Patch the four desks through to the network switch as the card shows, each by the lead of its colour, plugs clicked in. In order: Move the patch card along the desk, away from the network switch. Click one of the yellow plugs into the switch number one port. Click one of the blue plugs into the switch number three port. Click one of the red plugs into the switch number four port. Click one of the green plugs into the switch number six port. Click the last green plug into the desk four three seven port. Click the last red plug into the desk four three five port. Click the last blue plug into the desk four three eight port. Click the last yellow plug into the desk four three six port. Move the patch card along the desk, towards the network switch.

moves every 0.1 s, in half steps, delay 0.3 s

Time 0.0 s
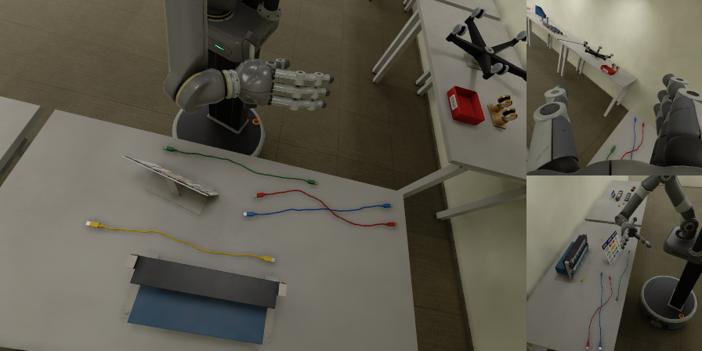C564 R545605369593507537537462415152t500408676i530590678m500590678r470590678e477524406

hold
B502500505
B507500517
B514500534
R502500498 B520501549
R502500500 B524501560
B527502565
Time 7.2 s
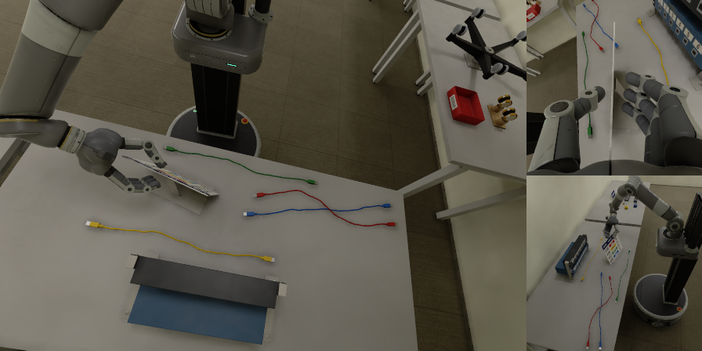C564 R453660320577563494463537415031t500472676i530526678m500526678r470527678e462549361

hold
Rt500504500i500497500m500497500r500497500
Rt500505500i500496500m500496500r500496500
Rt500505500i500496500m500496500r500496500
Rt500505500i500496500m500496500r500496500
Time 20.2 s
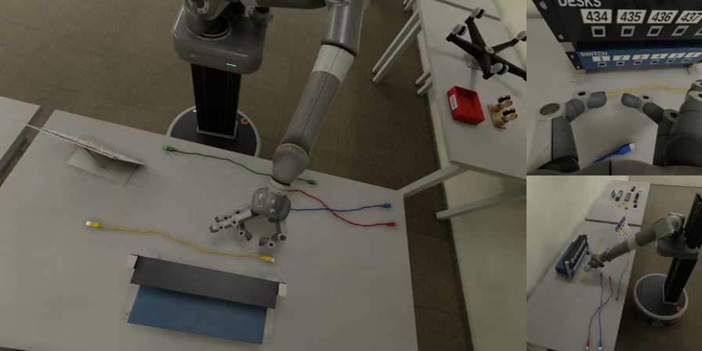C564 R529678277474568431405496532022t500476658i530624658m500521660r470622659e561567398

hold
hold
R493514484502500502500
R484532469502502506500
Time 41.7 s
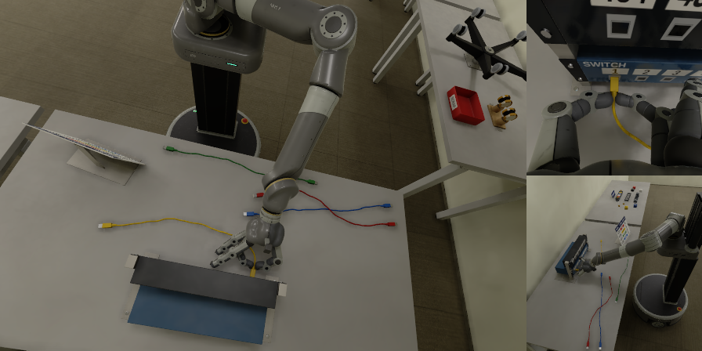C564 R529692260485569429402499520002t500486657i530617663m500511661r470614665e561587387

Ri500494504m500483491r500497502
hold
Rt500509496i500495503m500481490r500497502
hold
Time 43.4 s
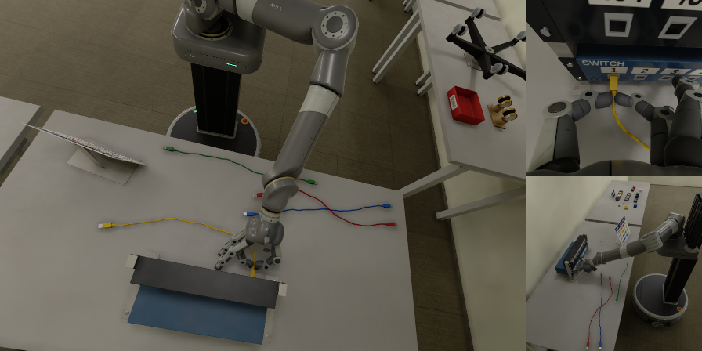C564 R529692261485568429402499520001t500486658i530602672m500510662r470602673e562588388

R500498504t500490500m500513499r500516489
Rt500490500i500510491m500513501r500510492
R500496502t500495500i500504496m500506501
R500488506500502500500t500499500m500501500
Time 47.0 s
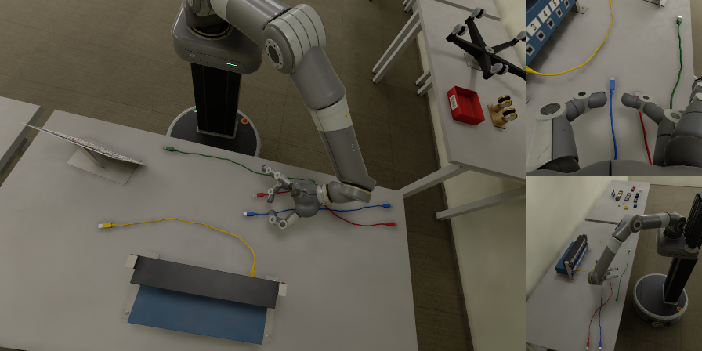C564 R539684306427568497494497600022t500476658i530624657m500522660r470623659e531577360

R472548500506500500500
R482536499
R488526499
R496512500
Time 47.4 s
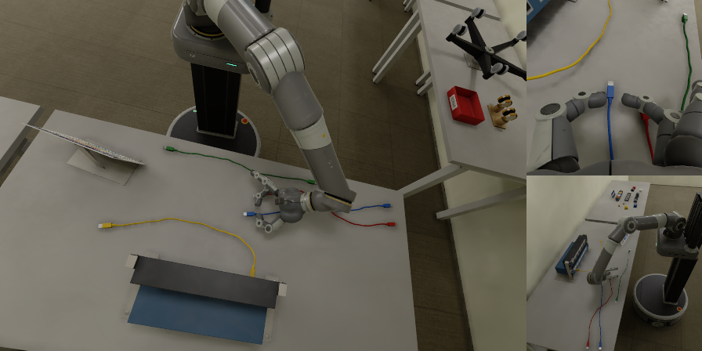C564 R531695306426568502494491599022t500476658i530624657m500522660r470623659e523586353

Rr500502498
Rr500502498
hold
Rt500504500m500496500
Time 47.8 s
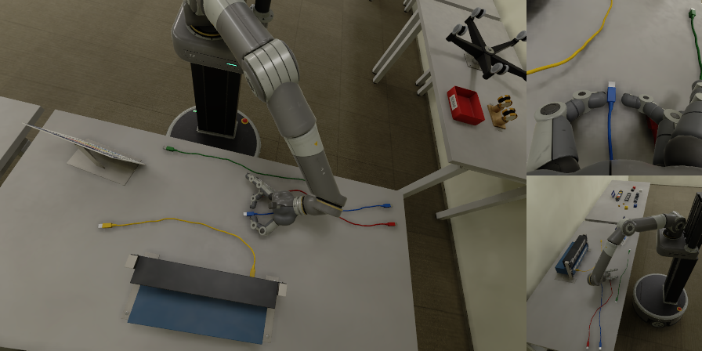C564 R528701305426567503494489599022t500476658i530624657m500522660r470623658e522590352

R498502500t500505500m500495500
R496502500r500502498
Rt500504500m500495500
Rt500503500m500495500
Rt500503500m500495500
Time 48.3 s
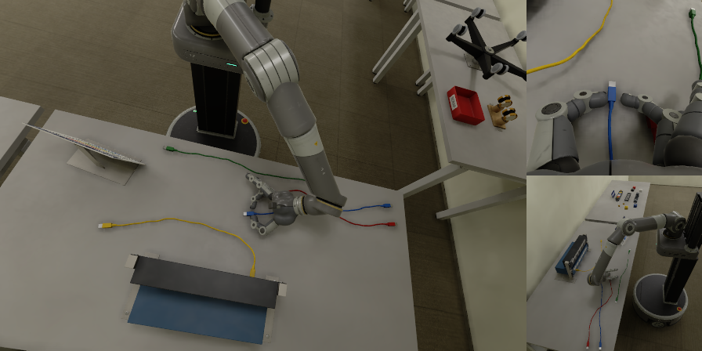C564 R528701305427568503494489599017t500478658i530624657m500519660r470623659e522590352

Rt500501499m500499500
Rt500505496i500497503m500491495r500500499
Rt500511493i500494505m500482489r500497503
Rt500515490i500493506m500475483r500493506
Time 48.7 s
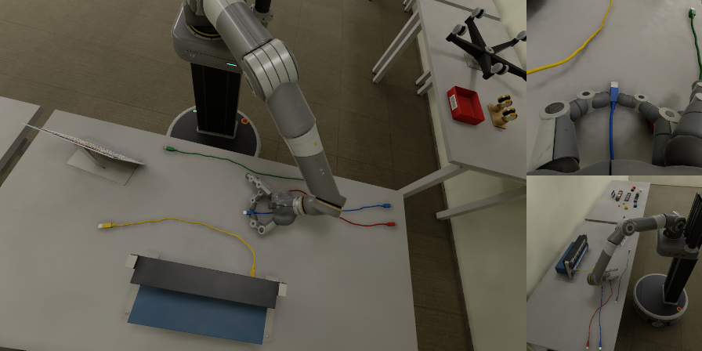C564 R528701305427568503494489599009t500482658i530624657m500514660r470623659e522590352

Ri500492506m500476484r500490508
Rt500516490i500492506m500475483
Ri500492506r500490508
Ri500492505
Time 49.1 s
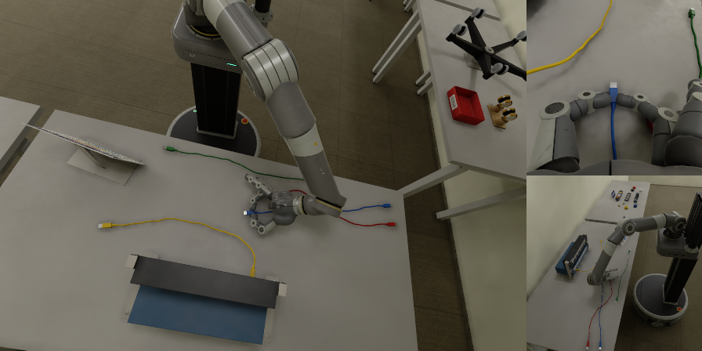C564 R528701306427568504494489599007t500483657i530620661m500513659r470622660e522590352

Ri500492505r500491507
Ri500492505r500489508
Ri500492505
Ri500492504
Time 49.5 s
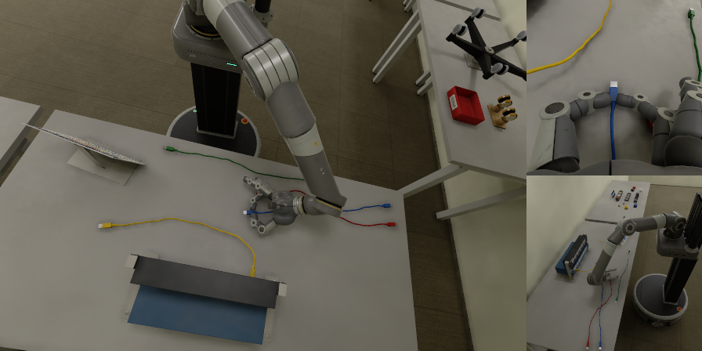C564 R528701306427568504494488599007t500483657i530611668m500513659r470619662e522590352

Rt500516490i500506496r500503497
Ri500515490r500510491
Rr500510491
Ri500515489m500474483r500506494
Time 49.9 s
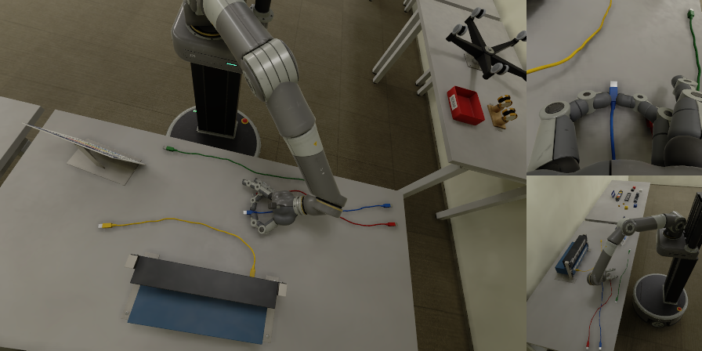C564 R528701306427568504494488599007t500483658i530601674m500513659r470618663e522590352

Ri500511492
Ri500508494r500499501
Ri500506495r500495505
hold
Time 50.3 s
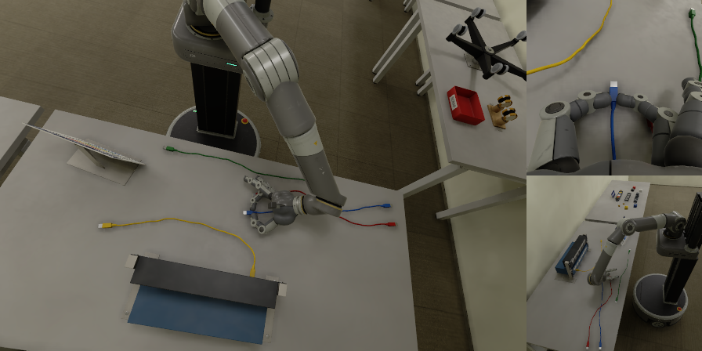C564 R528701306427568503494489599007t500483658i530616664m500513660r470627655e522589352

hold
hold
R516500505
R535496510500498500500e514512503
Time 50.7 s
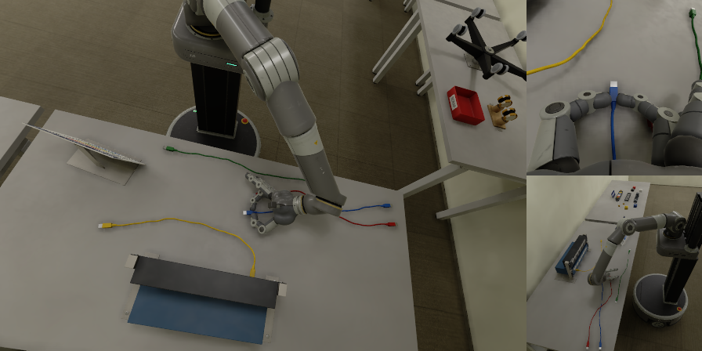C564 R528701306427568503494489599007t500483658i530625657m500513660r470624658e522589352

R543484507500490500500e504502502
R530468500498482500500e498478502
R497458486498472500500
R462454472498466500500
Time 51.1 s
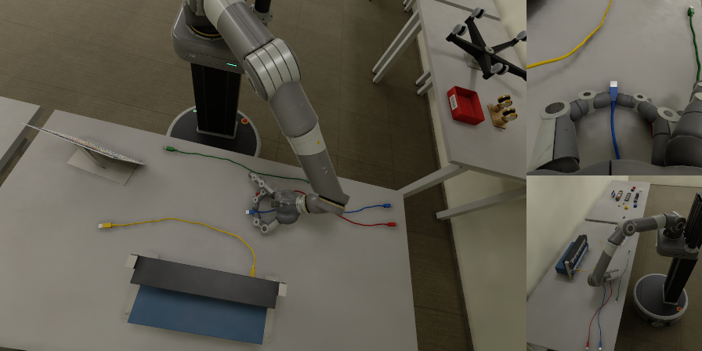C564 R531701307427568503493489599006t500483658i530626656m500513660r470622659e523590353

R438454462498464500500
R425454456498464498500
R421456457500464498500
R419456455500462498500
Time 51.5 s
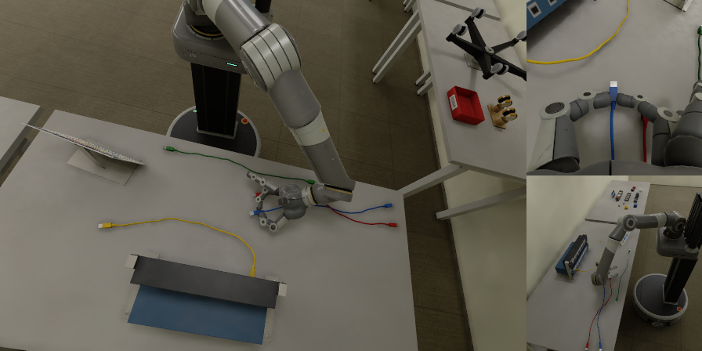C564 R532693303427568487474490596006t500483658i530626656m500513660r470622660e519581353

R423460454498462498500
R433464456498464498500
R451472455498464498500
R469484456498464498500
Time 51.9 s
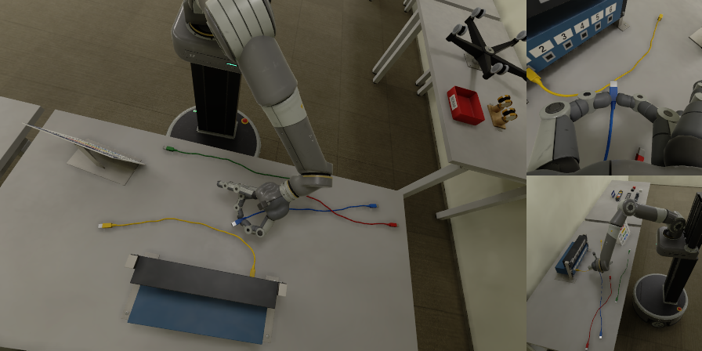C564 R515683293435568466447491585006t500483658i530626656m500513660r470622660e502564352

R507504457498462496500
R540520460496462496500
R540528470496464496500e477520489
R523530479498464494500
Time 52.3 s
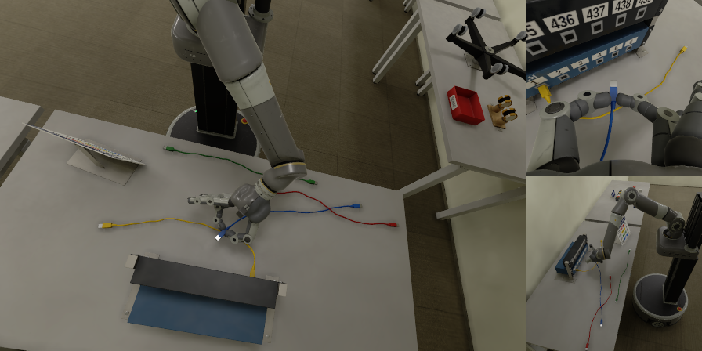C564 R504677283446568451428493569006t500483658i530626656m500513660r470622660e486555355

R497526484498464494500
R483520485498466494500
R479522481500470496500
R478524473500478496500
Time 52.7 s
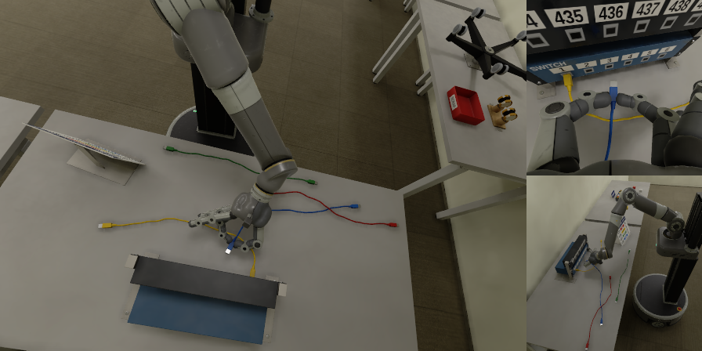C564 R511682275466569436410497543006t500483658i530626656m500513660r470622660e481559353

R482524471500486496500
R488518475
R495508484
R500504496
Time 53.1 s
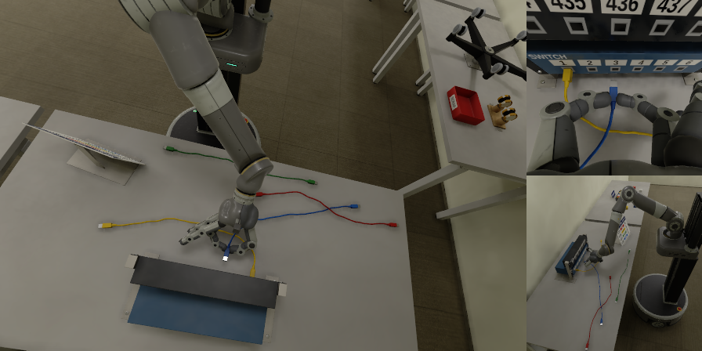C564 R508687270483569430403499522006t500483658i530626656m500513660r470622660e470560353

hold
hold
hold
hold
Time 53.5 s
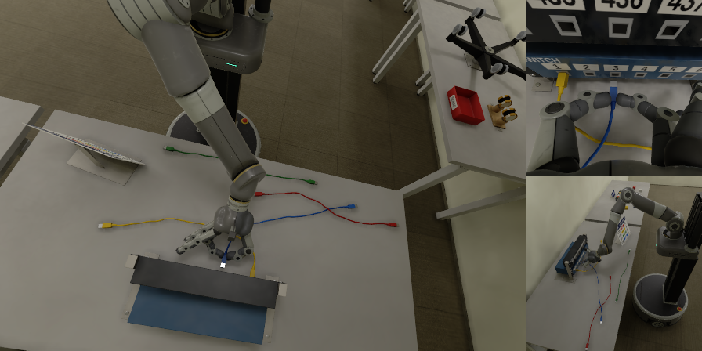C564 R506689267486569429402500520006t500483658i530626656m500513660r470622660e468563352

R496498496504500500500
R493498490508500498500
R493498488
R495500490
R497498490
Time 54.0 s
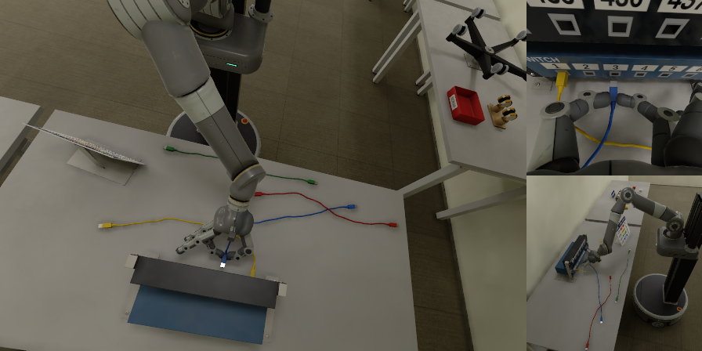C564 R506690267486570430402500520006t500483658i530626656m500513660r470622660e468563352

R499498490
R499500490e494506498
R497500490
R495500490
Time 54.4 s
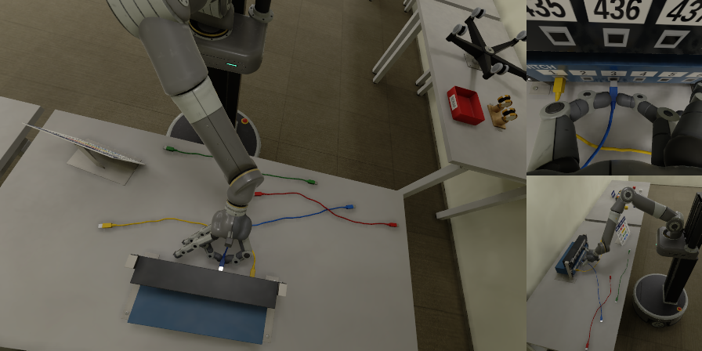C564 R505689264486572432402501520006t500483658i530626656m500513660r470622660e468563352

R497500488
hold
R498500494
hold
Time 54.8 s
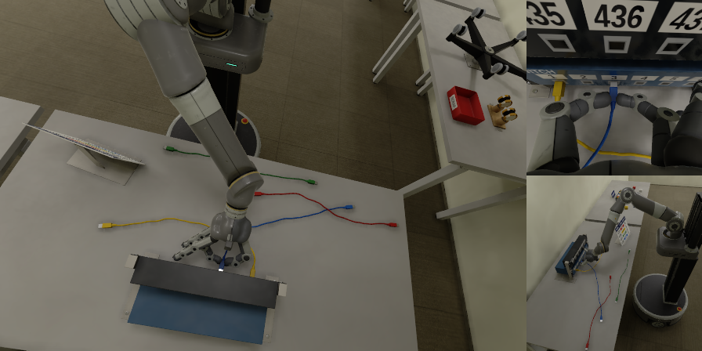C564 R505689262487572432402501520006t500483658i530626656m500513660r470622660e467564351

hold
R498498498t500508495m500486492r500502499
R498498500t500501500m500499500r500499500
R500500502t500498500m500501500r500499500
R500500504t500497500m500503500
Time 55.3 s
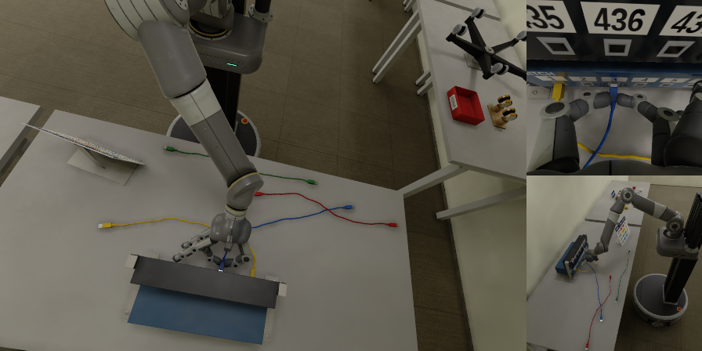C564 R505689262487572432402501520006t500483658i530626656m500513660r470622660e467564351

R501500510t500496500m500504500
R503502516498500500500r500505496
R503504518r500506495
R503508518t500500499i500499501m500501500
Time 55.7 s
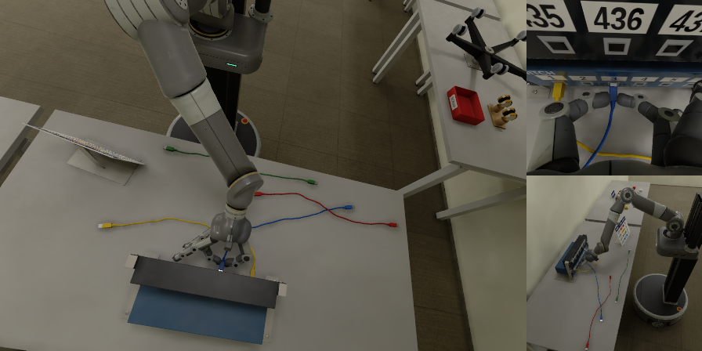C564 R505689262486572432402500520010t500481658i530626656m500514660r470616664e467564351

R503510512t500501500r500505495
R502510508
Rr500505496
R500502502r500503497
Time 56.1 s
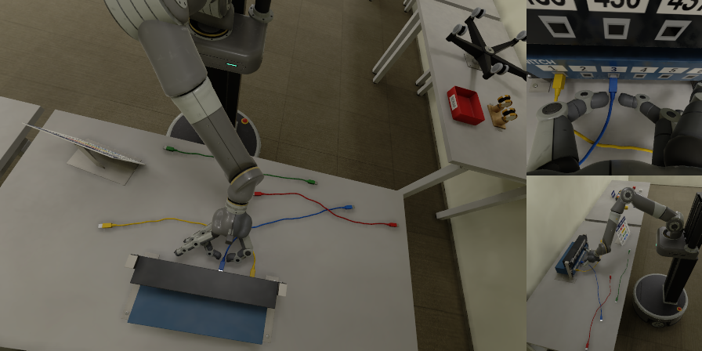C564 R505690266486571431402501520014t500479658i530626656m500517660r470619662e467563352

hold
Rr500505496
Rt500504500m500496500
Rt500505500m500495500
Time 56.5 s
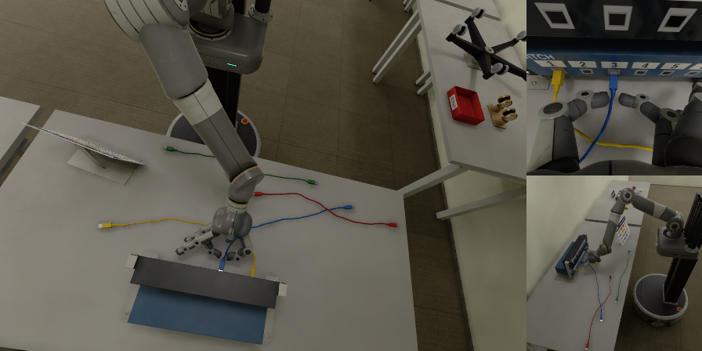C564 R506692267486571431402501520014t500480658i530625657m500517660r470619662e467564351

Rt500505500m500495500
Rt500504500m500495500
Rt500504500m500495500
Rt500504500m500495500
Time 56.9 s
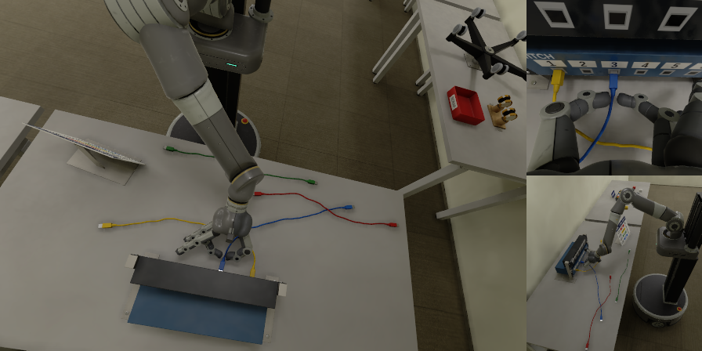C564 R506692267486571431402501520007t500483658i530625657m500514660r470622659e467564351

R500500498t500504500m500500499
R500500494t500505499m500500499
R497500490498500500500t500506496i500497503m500489494r500500499
R495500486t500511492i500493506m500479487r500497503
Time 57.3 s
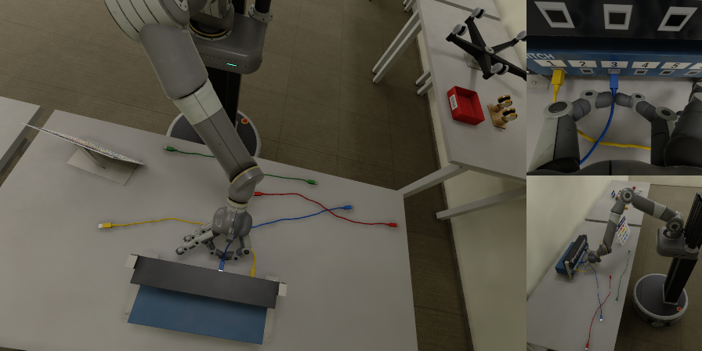C564 R506692267486571431402501520001t500486659i530625657m500510661r470623659e467564351

R495498484t500515489i500493506m500471481r500493505
R495498480i500492506r500493506
R495498478i500492506r500492506
R492498474i500492506r500492505
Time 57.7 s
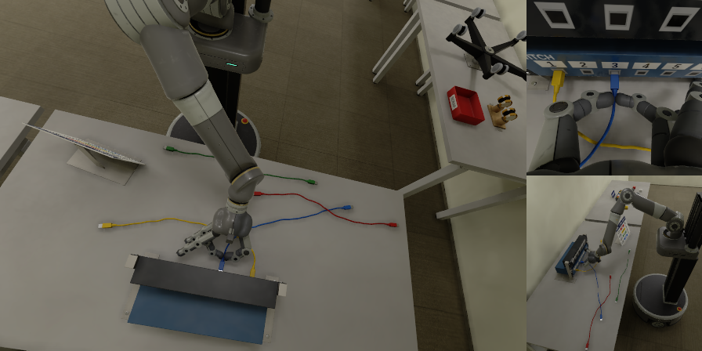C564 R506692266487571431402501520001t500487658i530621660m500512660r470619662e467565351

R490498471i500492505r500492505
R492500474i500492505r500493504
R492500470i500492505r500492505
Ri500492505r500493504
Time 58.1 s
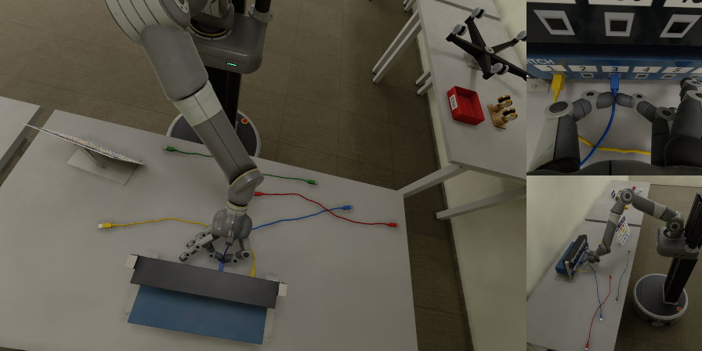C564 R506692265487571431402501520001t500488658i530612667m500512660r470609669e468565351

Ri500492504r500494503
hold
Rr500497501
Ri500496501r500497501
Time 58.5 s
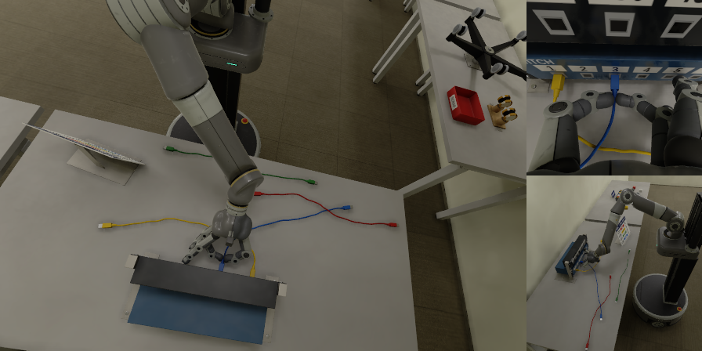C564 R506692265487571431402501520001t500488657i530603672m500512660r470602673e468565351

hold
R490500473r500497501
R493500480
R495500490
R496500498
R498500502e496502500
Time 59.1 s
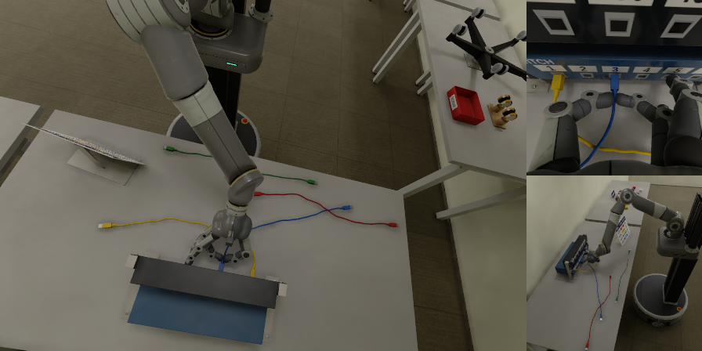C564 R506692265487571431402501520001t500487657i530594676m500512660r470595676e468565351

R498500502e496502500
Re498504498
Rt500517488m500472479
hold
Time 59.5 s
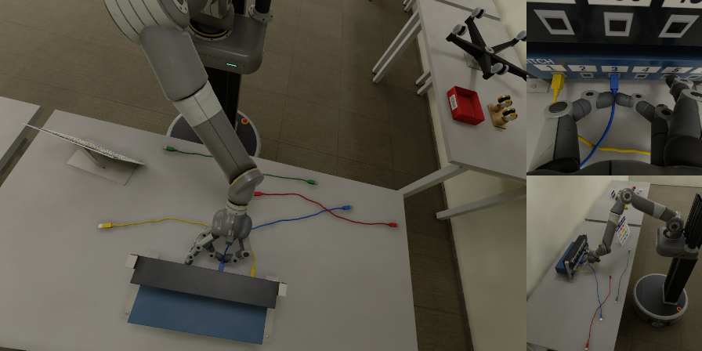C564 R506691265486570430402501520000t500487658i530594676m500511661r470594676e467565351

Rm500472480r500501500
Rt500511492i500508497m500480486r500508496
R500500504t500498498i500519490m500497494r500517491
R500498502t500490499i500523486m500510498r500522487
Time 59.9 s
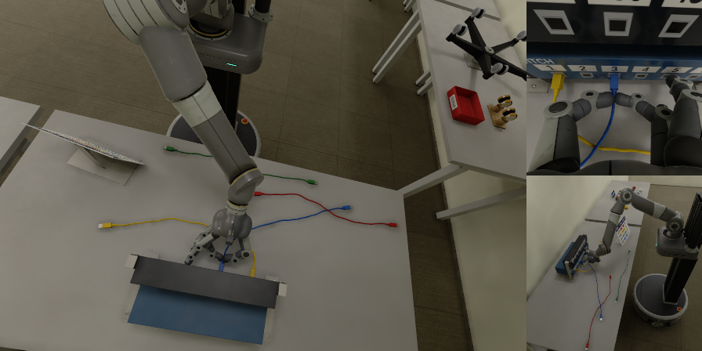C564 R506691265486570430402501520000t500487659i530594676m500511661r470594676e467565351

R500496502t500489500i500519487m500513499r500520487
Rt500489500i500514489m500513501r500515488
R502494502500502500500t500495500i500509493m500506501
R502488506i500505496
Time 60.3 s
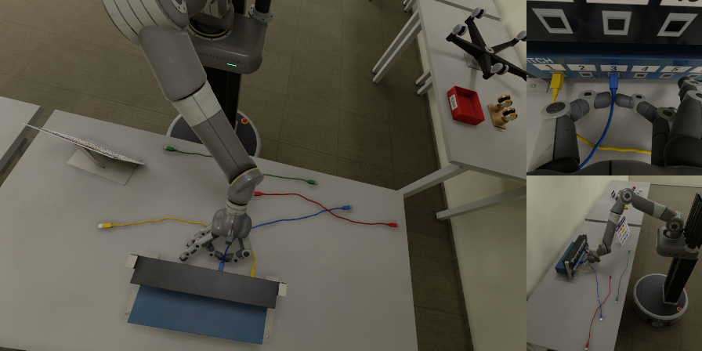C564 R505691266486571430402501520008t500482657i530613666m500513658r470613666e467565351

R505480512500504500500
R509476523500512500500m500499500
R518478533500520502500r500501500
R524486537500528502500
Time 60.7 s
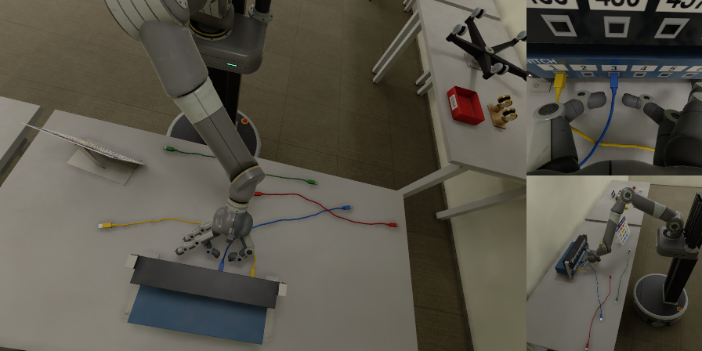C564 R506689267485571431402501521024t500475657i530625657m500523660r470624657e467563352

R526496539500532502500
R526506537500536502500
R528510536500538502500t500501500e562520490
R528512538500538502500
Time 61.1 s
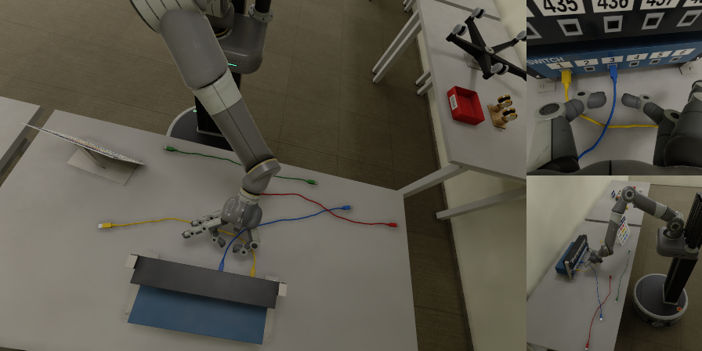C564 R509686273476570433406501534023t500475657i530625657m500522660r470626656e474559353

R528514540500538502500
R531512542500538502500
R535510546500538502500
R539504554500536502500
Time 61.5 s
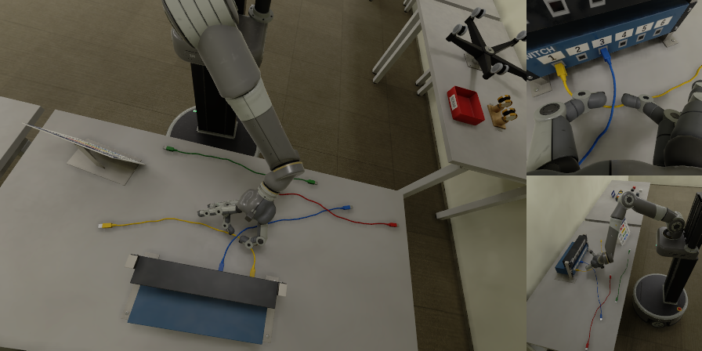C564 R515688282457570444421500561022t500476657i530625657m500522660r470625657e488562351

R546500563500536502500e565516508
R554496573500538502500e569516512
R563496578500538502500e573518516
R567498578502536504500e573520520
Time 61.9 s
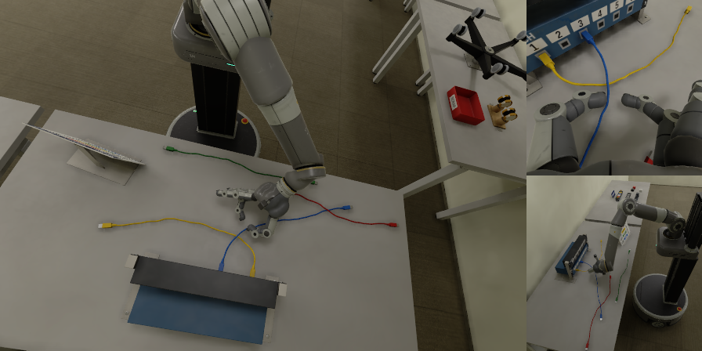C564 R521689292444570456438500579022t500476657i530625657m500522660r470625657e502566352

R567500576502536504500e571524522
R560502567500532502500e559524519
R551502557500528502500
R539502546502522502500
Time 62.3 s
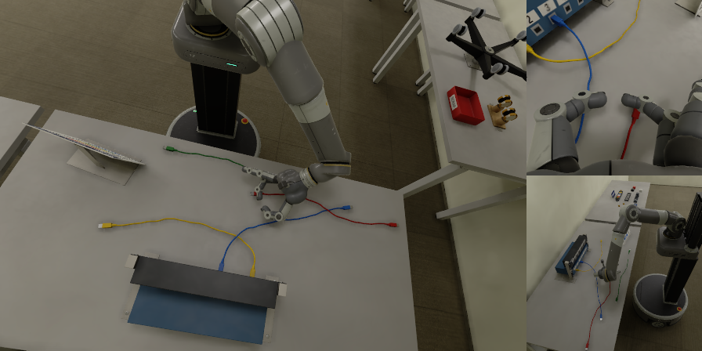C564 R535688312432569476465499594022t500476657i530625657m500522660r470625657e517569356

R530502532502516500500
R515502517
R504500506500504500500
hold
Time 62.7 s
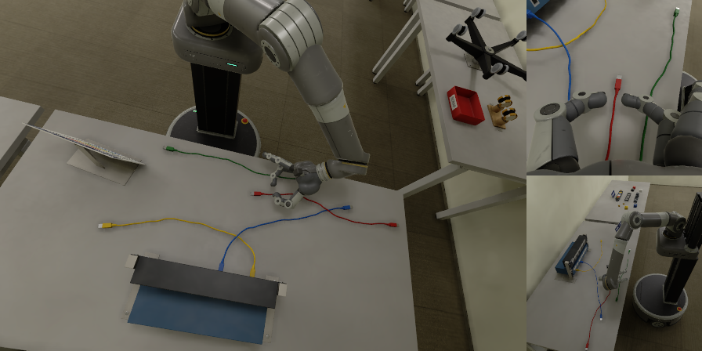C564 R545689324428568489484498599022t500476657i530625657m500522660r470625657e528574360

hold
R484510499504502500500
R468520498508508502500
R456530497510510501500
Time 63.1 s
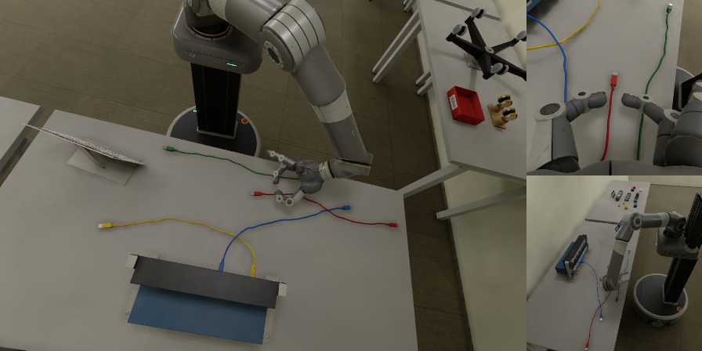C564 R547689325427568492487498599022t500476657i530625657m500522660r470625657e530575360

R456534497508510500500
R462534498506508500500
R472532498506506500500
R482528499e487524487
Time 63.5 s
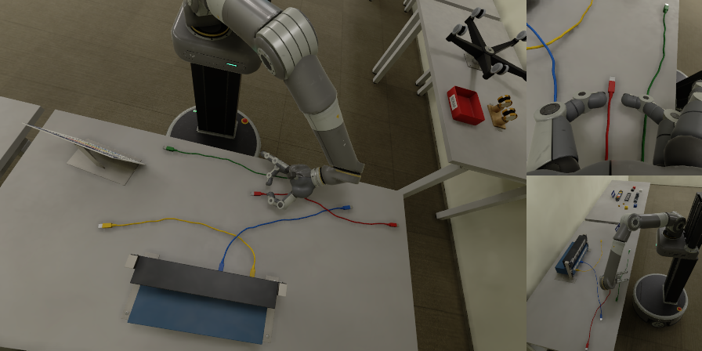C564 R540694325427568499492493599022t500476657i530625657m500522660r470625657e528577358

R490522501
R496510500
hold
hold
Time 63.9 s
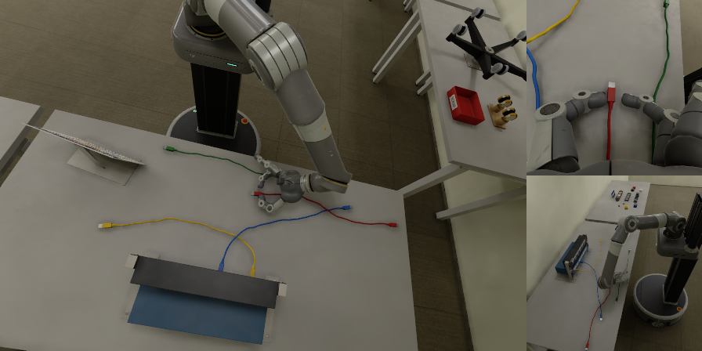C564 R534701325427568505496489599022t500476657i530625657m500522660r470625657e524583354

Rt500504500m500496500
R500498500
Rt500504500m500496500
Rt500504500m500496500
Rm500496500
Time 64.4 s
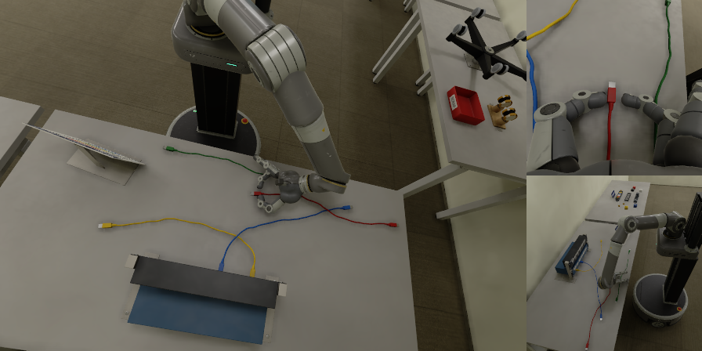C564 R534701325427568504496489599021t500477657i530625657m500521660r470625657e524584354

Rt500503500m500496500
Rt500504500m500496500
Rm500496500
Rt500501499i500499501m500497498
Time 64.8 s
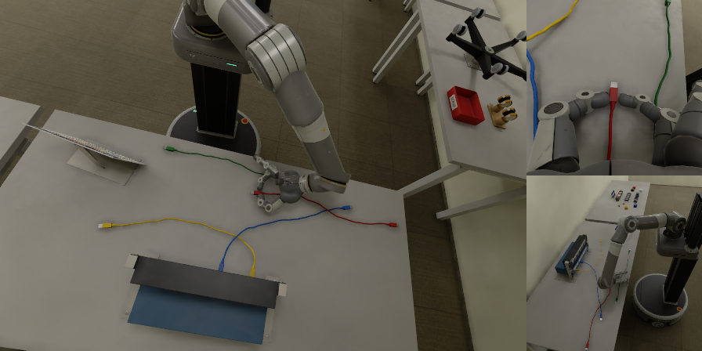C564 R534701325427568504496489599011t500481658i530625657m500516660r470625657e524583354

Rt500505496i500494505m500489494r500496503
Rt500509493i500493506m500483489r500492507
Rt500509494i500493506m500484490
Ri500492506r500492506
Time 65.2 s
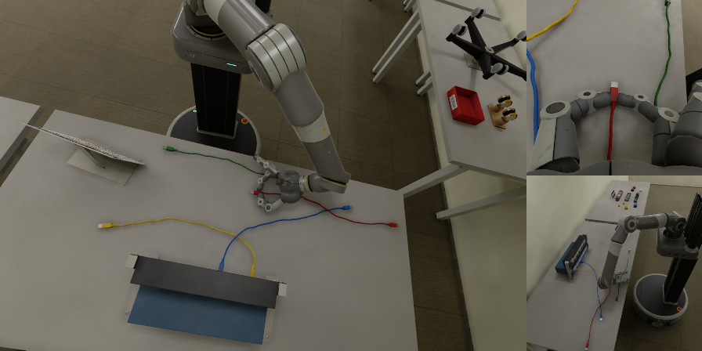C564 R534701325427568504496489599008t500483658i530625657m500514660r470625657e524583354

Rt500511493i500492506m500482488r500491507
Rt500512492i500492506m500479486
Rt500514491i500492505m500477485r500492506
Rt500515491i500492505m500476484
